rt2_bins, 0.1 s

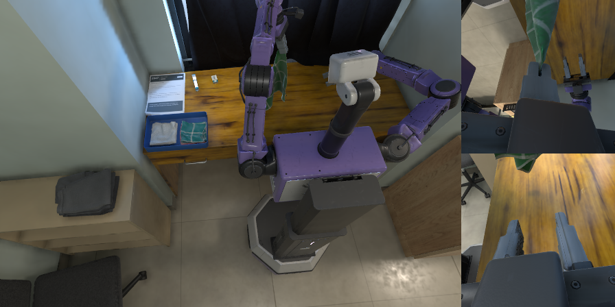R 532 -177 205, -3 91 -40, 100 3 0, 40. L 500 70 436, -15 -33 -93, 88 -47 3, 2. Base. Camera -342 318 1179, 47 0 -88, -8 -100 -4

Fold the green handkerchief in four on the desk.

0 128 128 128 128 128 128 146 128 128 128 123 131 140 255 128 128 128
